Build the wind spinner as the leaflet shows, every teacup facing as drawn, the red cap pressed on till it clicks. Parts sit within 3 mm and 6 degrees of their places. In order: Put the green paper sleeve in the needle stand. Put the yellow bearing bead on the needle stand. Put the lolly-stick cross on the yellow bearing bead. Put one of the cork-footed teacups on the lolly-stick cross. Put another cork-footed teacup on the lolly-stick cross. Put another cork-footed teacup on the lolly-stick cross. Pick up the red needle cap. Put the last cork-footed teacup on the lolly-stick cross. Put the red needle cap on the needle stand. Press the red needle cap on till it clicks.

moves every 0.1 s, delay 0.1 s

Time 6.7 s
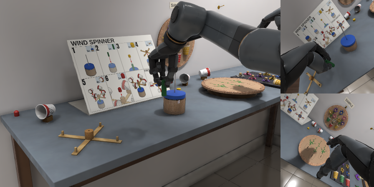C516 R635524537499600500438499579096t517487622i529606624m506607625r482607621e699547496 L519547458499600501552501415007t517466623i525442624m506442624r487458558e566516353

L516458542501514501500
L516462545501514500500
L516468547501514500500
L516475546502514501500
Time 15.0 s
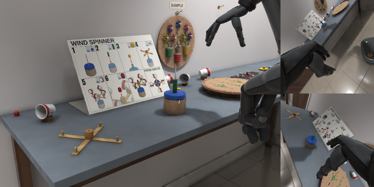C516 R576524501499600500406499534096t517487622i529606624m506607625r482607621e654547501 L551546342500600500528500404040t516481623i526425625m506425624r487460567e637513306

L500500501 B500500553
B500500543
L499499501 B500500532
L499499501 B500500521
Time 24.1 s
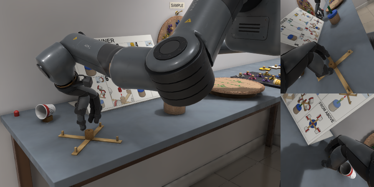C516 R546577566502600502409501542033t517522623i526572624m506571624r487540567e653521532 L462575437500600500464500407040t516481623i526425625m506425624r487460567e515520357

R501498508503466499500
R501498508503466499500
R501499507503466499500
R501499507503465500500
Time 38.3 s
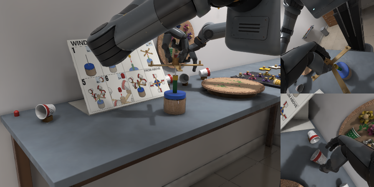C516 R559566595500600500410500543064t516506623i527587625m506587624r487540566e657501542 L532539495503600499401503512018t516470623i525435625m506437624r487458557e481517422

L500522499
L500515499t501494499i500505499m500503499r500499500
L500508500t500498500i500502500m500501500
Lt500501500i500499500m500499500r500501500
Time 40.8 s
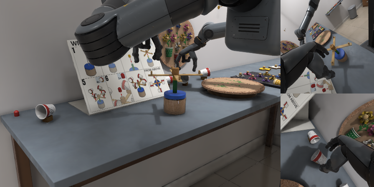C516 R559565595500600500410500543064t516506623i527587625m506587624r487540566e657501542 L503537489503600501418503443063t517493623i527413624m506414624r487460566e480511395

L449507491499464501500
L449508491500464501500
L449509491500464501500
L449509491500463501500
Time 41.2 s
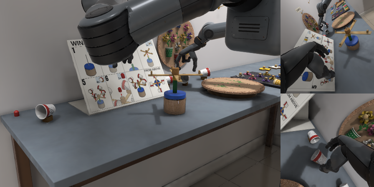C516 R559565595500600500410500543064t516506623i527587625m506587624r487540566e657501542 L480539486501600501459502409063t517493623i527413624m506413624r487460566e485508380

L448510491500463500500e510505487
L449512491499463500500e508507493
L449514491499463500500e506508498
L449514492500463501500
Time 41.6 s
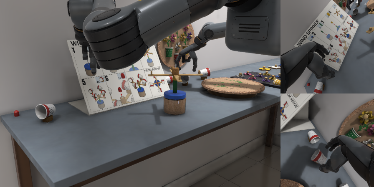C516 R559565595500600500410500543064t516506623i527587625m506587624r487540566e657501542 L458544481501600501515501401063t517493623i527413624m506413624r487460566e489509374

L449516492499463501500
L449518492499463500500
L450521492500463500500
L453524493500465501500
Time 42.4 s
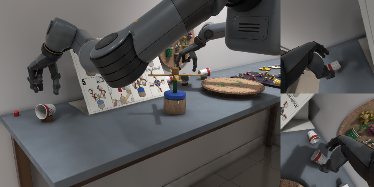C516 R559566595500600500410500543064t516506623i527587625m506587624r487540566e657501542 L419562474501600500589499455063t517493623i527413624m506413624r487460566e489520386

L498510501
hold
hold
hold
hold
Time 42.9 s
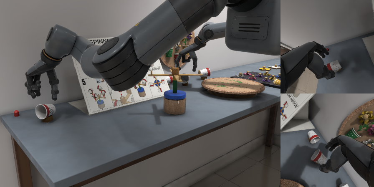C516 R559565595500600500410500543064t516506623i527587625m506587624r487540566e657501542 L418565474500600500591500459063t517493623i527413624m506413624r487460566e490523388

L501510500
L500520500t500495500i500504500m500503500
L500524500t500490500i499510500m500508500
L500522500500501500500t500487500i499513500m500512500
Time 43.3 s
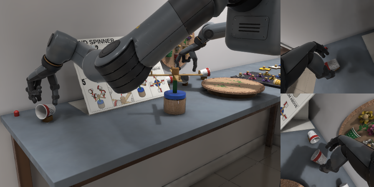C516 R559565595500600500410500543064t516506623i527587625m506587624r487540566e657501542 L418571474500600500591500458059t517491623i527415624m506415624r487460566e491524388

L501518500t500489500i499511500m500512500
L500513499t500498500i500501500m500501500
L500506500i500501500m500501500
Lt500501500
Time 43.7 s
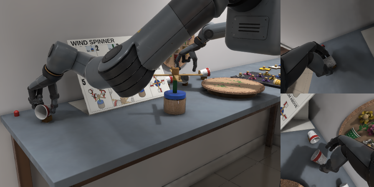C516 R559565595500600500410500543064t516506623i527587625m506587624r487540566e657501542 L418578474500600500591500458039t517481624i526426624m506425624r487460566e492526389

Lt500496500i500503500m500504500r500500498
Lr500500497
Li500503500m500503500
Lt500496499i500503500m500504499r500500497
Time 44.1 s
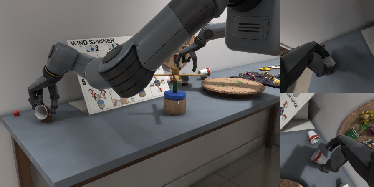C516 R559566595500600500410500543064t516506623i527587625m506587624r487540566e657501542 L418578474500600500591500458038t517481624i526427624m506426625r487460564e492527390

Lt500495499i500503500r500500497
hold
Lr500499498
hold
L500497500
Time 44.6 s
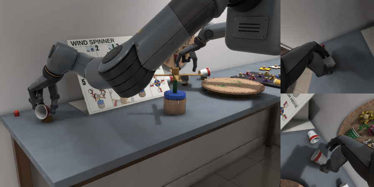C516 R559565595500600500410500543064t516506623i527587625m506587624r487540566e657501542 L418578474500600500591500458036t516481623i526428625m506427624r487459561e492527390

L500484500
L501468501500501500500
L506452505500505500500
L513441510500510499500
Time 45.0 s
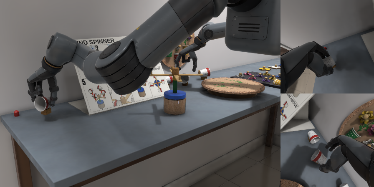C516 R559566595500600500410500543064t516506623i527587625m506587624r487540566e657501542 L418569475500600500590500456036t516480623i526428625m506427624r487459560e491525389

L520438516500516499500e485476495
L527441521500522500500
L536448525499528500500
L542454528499532499500
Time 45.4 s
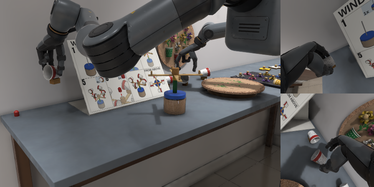C516 R559566595500600500410500543064t516506623i527587625m506587624r487540566e657501542 L428543482500600500575500434036t516480623i526428625m506427624r487459560e485516386

L547461527500535499500
L551467526500537499500
L555473523500537499500
L557478520500537498500
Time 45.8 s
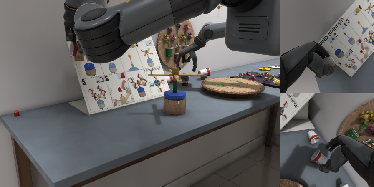C516 R559565595500600500410500543064t516506623i527587625m506587624r487540566e657501542 L449527494500600499531499405036t516480623i526428625m506427624r487459560e481509390

L559482517500537498500
L560486514500537499500
L563490511499538499500
L565492508499537499500
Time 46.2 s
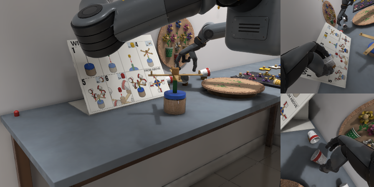C516 R559565595500600500410500543064t516506623i527587625m506587624r487540566e657501542 L472520500500600498483498401036t516480623i526428625m506427624r487459560e478507397

L567495505500537499500
L569498502499537499500
L570501499499536499500
L569503496499535499500
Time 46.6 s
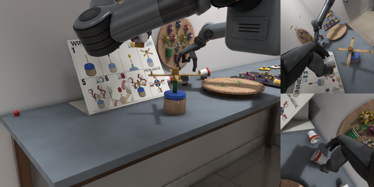C516 R559565595500600500410500543064t516506623i527587625m506587624r487540566e657501542 L504518502499600496429497430036t516480623i526428625m506427624r487459560e476508408

L568506493499533499500
L568509492499532499500
L565513490500531499500
L561517489500528499500
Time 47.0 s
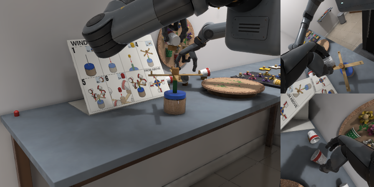C516 R559565595500600500410500543064t516506623i527587625m506587624r487540566e657501542 L534521499497600496404496473036t516480623i526428625m506427624r487459560e478511423

L550520490499522500500
L536521492500516500500
L521519494500509499500
L510515497500504499500
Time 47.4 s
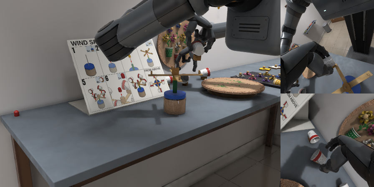C516 R559566595500600500410500543064t516506623i527587625m506587624r487540566e657501542 L552529495496600496400496501036t516480623i526428625m506427624r487459560e483516435

L503509499
hold
Lt502496500i500503500
L500500500
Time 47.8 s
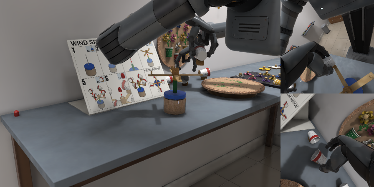C516 R559565595500600500410500543064t516506623i527587625m506587624r487540566e657501542 L555533494497600496400497505036t516480623i526428625m506428624r487459560e484518435

L500501500
L500506500
L500512500
L500512500t499495499i500502499
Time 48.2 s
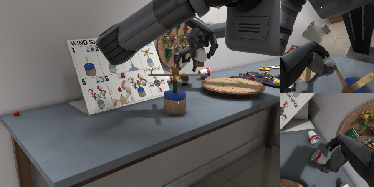C516 R559565595500600500410500543064t516506623i527587625m506587624r487540566e657501542 L555534494497600496400497505036t518481624i526428625m506428624r487459560e484518434

L500508500
L499506500
L499506500
hold
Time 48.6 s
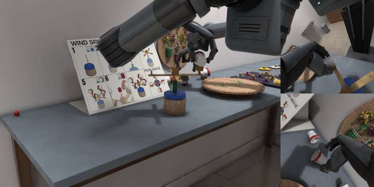C516 R559565595500600500410500543064t516506623i527587625m506587624r487540566e657501542 L554539494497600496400497505036t517480623i526428624m506428624r487459560e485519433

hold
hold
L500503500
L500506500501501501500
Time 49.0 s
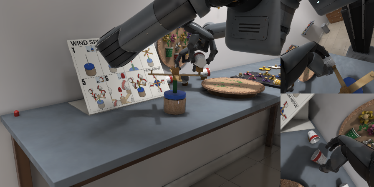C516 R559565595500600500410500543064t516506623i527587625m506587624r487540566e657501542 L554539494497600497400497505036t517480623i526428624m506428624r487459560e485520432

L500507499
L500506499500500501500
L500504500
hold
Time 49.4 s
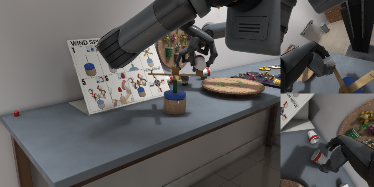C516 R559565595500600500410500543064t516506623i527587625m506587624r487540566e657501542 L554542494495600497400495506035t517480623i526428624m506428624r487459560e485520431

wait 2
Lt500498500i500501500m500501500
Lt500501500i500501500m500501500
Li500499500m500499500
Lt500502500i500498500m500498500
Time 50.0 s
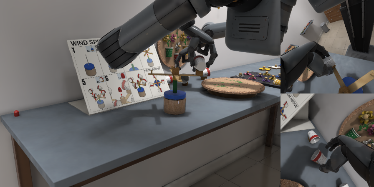C516 R559565595500600500410500543064t516506623i527587625m506587624r487540566e657501542 L554542494495600497400495505036t516481623i526428625m506428624r487459560e485520431

Lt500502500i500497500m500497500
Lt500503500i500497500m500497500
Lt500507500i501491500m500492500r500501502
Lr500501504
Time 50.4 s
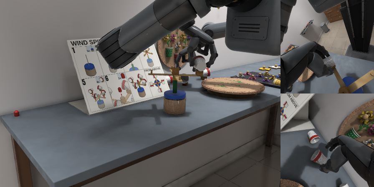C516 R559565595500600500410500543064t516506623i527587625m506587624r487540566e657501542 L554542494495600497400495505041t516483623i526426625m506425624r487459560e485520431

Lm500494500r500501505
Lr500500504
hold
hold
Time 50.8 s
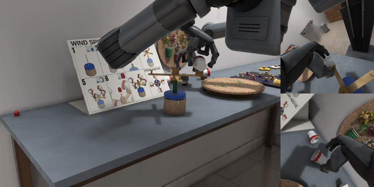C516 R559565595500600500410500543064t516506623i527587625m506587624r487540566e657501542 L554542494495600497400495505055t516489623i527418625m506417624r487460565e485520431

R499504499 L500492500t501504500i500496500m500496500r500500501e501501503
R497512497 L500479499
R497518496t500508500i499495500m500495500 L499463500t500493500i499507500m500506500
R498520497t500513500i499489500m500489500 L497448501500499500500t500487500i499512500m500512500
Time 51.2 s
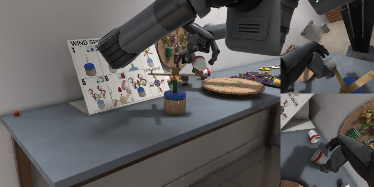C516 R558567595500600500410500543064t516506623i527587625m506587624r487540566e656502541 L554540494495600497400495505059t517491623i527415625m506415624r487460566e485520433

R499518499t500513500i499488500m500488500 L492441501500497500500i499512500m500512500
R500514499t500501500i500496500m500496500 L485439502500494500500t500498500i500501500m500501500
R500507499t501503500i500499500m500499500r500500499 L475443504500489499500t500496500i500502500m500501500r500500498e485465503
Rt501508499i500497499m500498499r500500497 L466447506500486499500t500498500i500502500m500503500r500501500e481461493
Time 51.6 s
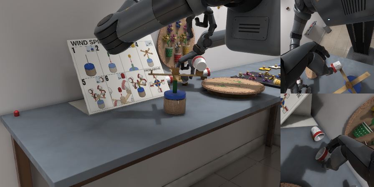C516 R557575594500600500410500543041t516518623i526576625m506576624r487540566e655506541 L552517495495600498400495502038t517481624i526426625m506426624r487460567e482510440

R499500499t501511499i500495499m500496499 L458453507500482499500t500501500i500501500m500501500e484468486
Rm500496499r500500497 L451461509500479499500t500496499i500503499m500503499r500500499
R500500500t500508499i500494500m500496500r500500497 L446471510500477499500t500499500i500501500m500502500r500499500
Rt500508499m500495500r500500497 L441480511501475500500t500497500m500502500
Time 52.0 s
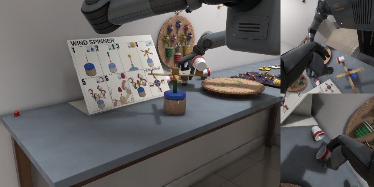C516 R557576594500600500410500543037t517521623i526576624m506575624r487540563e654506540 L533493499498600497403497474036t517480623i526427624m506426624r487460566e475496435

Rt501509498i500494499r500500497 L438490512501474500500t500497500i500502500m500502500r500500498
Rt501510498i500493499m500495499r500500497 L439500512501474500500t500501500i500499500m500499500r500500501
L440512512501474500500t500501500i500500501m500500501
L443523511502475500500i500499500
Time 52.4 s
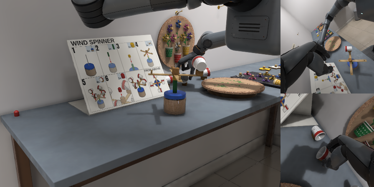C516 R557576594500600500410500543035t517522623i526574625m506573624r487540560e654506540 L506488504500600498421498439031t517476623i526429624m506429624r487460565e472493424

Rr500501499 L450534510502478501500
L459543508501483501500m500500499
L471545506501488501500e506522485
Rr500501499 L484541504501493501500
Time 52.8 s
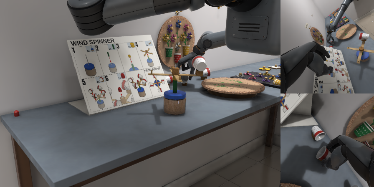C516 R557576594500600500410500543034t517522623i526573625m506573624r487541558e654506540 L484501508501600499444500417033t517478623i526428624m506428625r487459567e472498413

L493534503500496501500
L498523501
L500514500
hold
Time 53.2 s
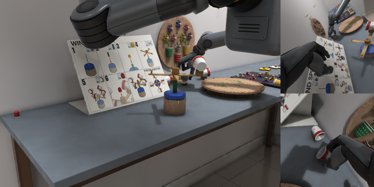C516 R557576594500600500410500543034t517522623i526573625m506573624r487542557e655506540 L479516509500600500451500413033t517478623i526428624m506428624r487459567e475504409

hold
hold
hold
R499486499
R498471495t501507499i500496499m500497499r500501499
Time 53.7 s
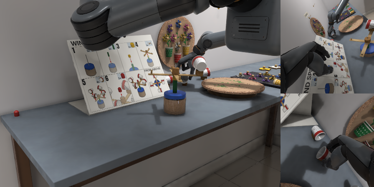C516 R557576594500600500410500543034t517522623i526573625m506573624r487542557e655506540 L479517509500600500451500413033t517478623i526428624m506428624r487459567e475505409

R492459484500498500500t501506499
R486455471499496500500t501505500i500497500r500501500
R481457461500495500500m500498500r500500501
R478462455500495499500e499487504
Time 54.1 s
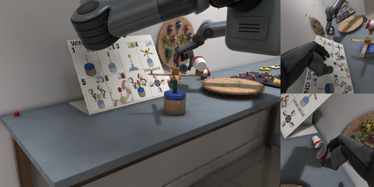C516 R554560587500600500409500540035t517522623i526573624m506573624r486543556e658501542 L479517509500600500451500413033t517478623i526428624m506428624r487459567e475505409

R476466451499494499500r500499502
R475470448499493499500t500505499
R474474447500493500500
R473475446500493500500
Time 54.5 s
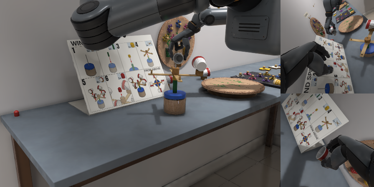C516 R544545565501600500405501532036t517521624i526574625m506573625r487542558e656497543 L479517509500600500451500413033t517478623i526428624m506428624r487459567e475505409

R474478445499494499500t501505499i500497499m500498499r500500501
R473479445499494499500
R473481444500493499500e467498506
R473483444500492500500
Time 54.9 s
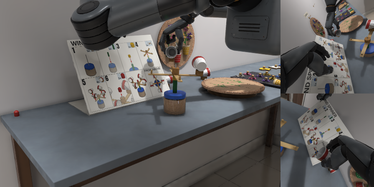C516 R532535541502600500403502523036t517521624i526574625m506573624r487542559e644498546 L479517509500600500451500413033t517478623i526428624m506428624r487459567e475505409

R472485443500492500500 L500500500
R472488443500493500500
R473492443500493499500
R475495447500494499500
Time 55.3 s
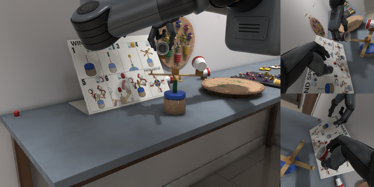C516 R520528516502600501401502512036t517521624i526574624m506573624r487542559e626498546 L479517509500600500451500413033t517478623i526428624m506428624r487459567e475505409

R479500455500495500500
R485506466500496500500t500505499
R491510479499497501500
R496510490499498501500
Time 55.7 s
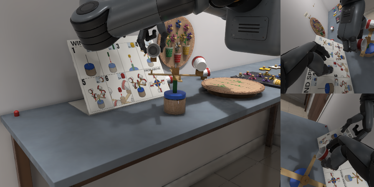C516 R511529496504600501400504504036t517521623i526574624m506573624r487542559e609499542 L479517509500600500451500413033t517478623i526428624m506428624r487459567e475505409

R499507496i500498500
hold
hold
R500500500
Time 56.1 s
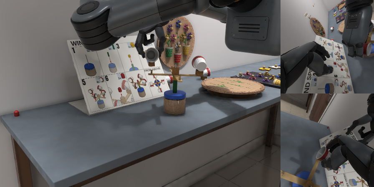C516 R510531494503600501400503502036t517521623i526574625m506573624r487542559e608500541 L479517509500600500451500413033t517478623i526428624m506428624r487459567e475505409

R500501501
R500505501
R499509501500499499500e500499500
R499509500
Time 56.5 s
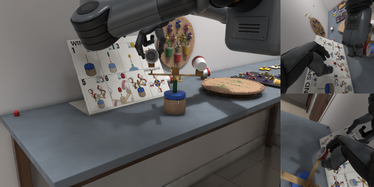C516 R510533494503600500400503502036t517521623i526574625m506573624r487542559e608501541 L479517509500600500451500413033t517478623i526428624m506428624r487459567e475505409

R500507500
R500506500
R501505500
R501505500
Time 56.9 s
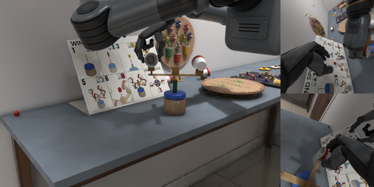C516 R509536494504600501400504501036t517521623i526574625m506573624r487542559e609501541 L479517509500600500451500413033t517478623i526428624m506428624r487459567e475505409

R501505500
hold
hold
R500500500
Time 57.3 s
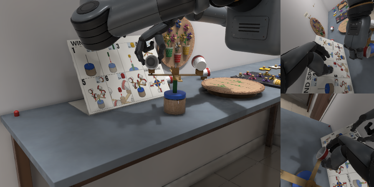C516 R510538494504600501400504501036t517521623i526574625m506573624r487542559e609502541 L479517509500600500451500413033t517478623i526428624m506428624r487459567e475505409

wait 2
R500503499
R500506499501500499500
R500507500
R500507500
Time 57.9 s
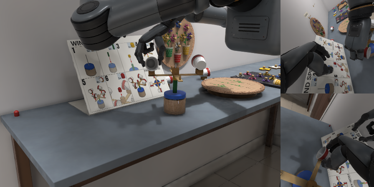C516 R510539494505600501400505501036t517521623i526574625m506573624r487542559e609503540 L479517509500600500451500413033t517478623i526428624m506428624r487459567e475505409

hold
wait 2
Rt500502500i500499500m500499500
Rt500499500i500499500m500499500
Ri500501500m500501500
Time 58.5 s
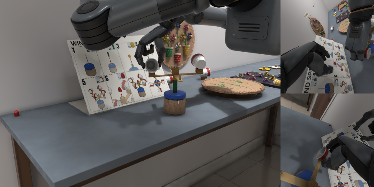C516 R510541494505600501400505501037t517520623i526574625m506573624r487542559e609503540 L479517509500600500451500413033t517478623i526428624m506428624r487459567e475505409

Rt500498500i500502500m500502500
Rt500498500i500503500m500503500
Rt500497500i500503500m500503500
R500500500t500492500i501507500m500507500r500499503
Rm500507500r500499505
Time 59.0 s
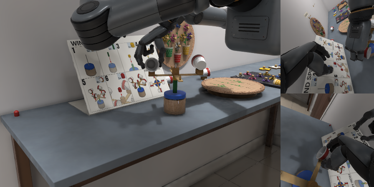C516 R510541494505600501400505501042t517518623i526577625m506576624r487542559e609503540 L479517509500600500451500413033t517478623i526428624m506428624r487459567e475505409

Rr500499505
Rr500499504
hold
hold
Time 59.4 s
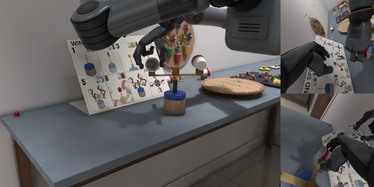C516 R510541494505600501400505501055t517511623i527583625m506583624r487540565e609503540 L479517509500600500451500413033t517478623i526428624m506428624r487459567e475505409

R500492500t500496500i500504500m500504500r500500501
R500478500
R502467504500501500500
R506462510500503500500
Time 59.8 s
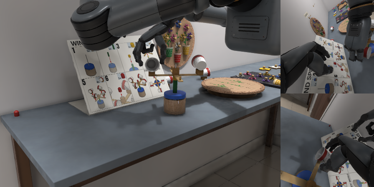C516 R510537494505600501400505501061t516508623i527586625m506586624r487540566e608502540 L479517509500600500451500413033t517478623i526428624m506428624r487459567e475505409

R514464523499507500500
R524469539499511500500
R531477550500514500500e541488514
R533484555500516500500
